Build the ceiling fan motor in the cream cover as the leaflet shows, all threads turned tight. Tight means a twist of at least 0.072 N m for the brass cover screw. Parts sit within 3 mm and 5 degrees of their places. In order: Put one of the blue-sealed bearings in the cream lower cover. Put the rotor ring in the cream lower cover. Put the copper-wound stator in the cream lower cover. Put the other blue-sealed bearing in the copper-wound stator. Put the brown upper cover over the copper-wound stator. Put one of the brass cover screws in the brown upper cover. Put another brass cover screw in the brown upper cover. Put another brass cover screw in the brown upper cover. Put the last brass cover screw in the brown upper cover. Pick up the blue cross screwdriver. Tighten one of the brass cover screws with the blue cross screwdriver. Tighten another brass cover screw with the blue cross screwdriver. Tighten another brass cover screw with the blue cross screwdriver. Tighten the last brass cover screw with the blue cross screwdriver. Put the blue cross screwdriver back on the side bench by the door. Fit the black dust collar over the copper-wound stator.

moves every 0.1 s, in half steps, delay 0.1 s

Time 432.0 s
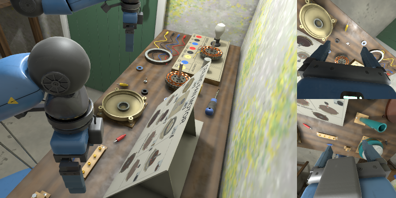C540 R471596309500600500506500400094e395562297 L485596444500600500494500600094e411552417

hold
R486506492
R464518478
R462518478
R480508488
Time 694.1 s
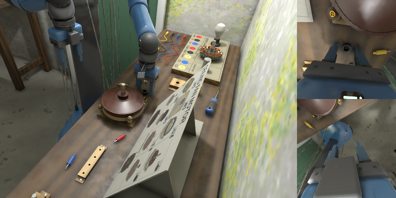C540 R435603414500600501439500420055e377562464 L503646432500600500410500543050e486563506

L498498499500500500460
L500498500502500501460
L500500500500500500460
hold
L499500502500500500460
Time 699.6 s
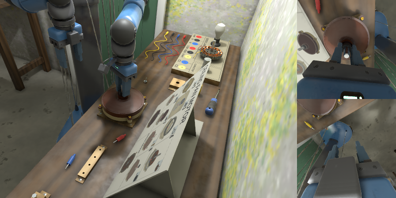C540 R435603414500600501439500420055e377562464 L482624403499600500433500575032e488563483

hold
L499492502
L499482502
L500466500
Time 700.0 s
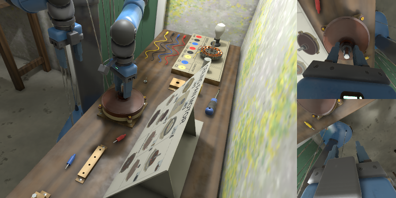C540 R435603414500600501439500420055e377562464 L482624403499600500433500575042e488563483

L500446500
L499430502
L500422506
L500428530
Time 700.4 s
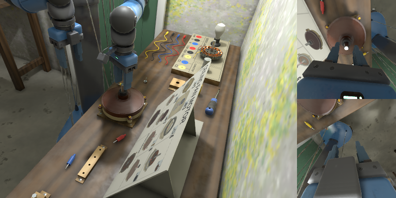C540 R435603414500600501439500420055e377562464 L482613403499600499433500575042e488563483

L500448572
L501472604
L501492617
L499508616
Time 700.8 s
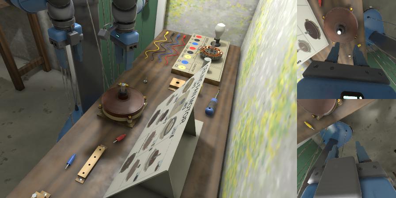C540 R435603413500600501439501420055e377562464 L482601417499600499434500575042e489564494

L500518608
L501520587
L501518558
L499512532
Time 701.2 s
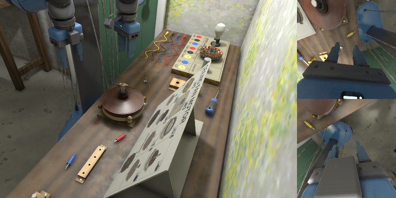C540 R435603414500600501439500420055e377562464 L482604440500600499433500575042e492561518

hold
hold
hold
hold
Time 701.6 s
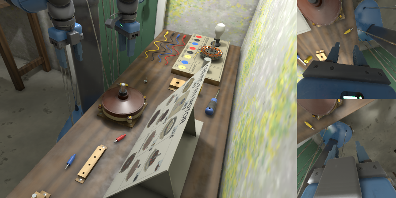C540 R435603414500600501439500420055e377562464 L482605444499600499433500575042e492560522

hold
hold
hold
hold
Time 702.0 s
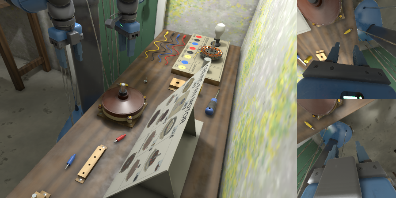C540 R435603414500600501439500420055e377562464 L482605444499600499433500575042e492560522

hold
hold
hold
hold
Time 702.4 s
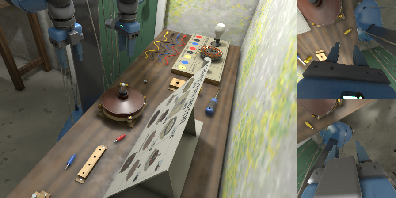C540 R435603414500600501439500420055e377562464 L482605444499600500433500575042e492560522

done
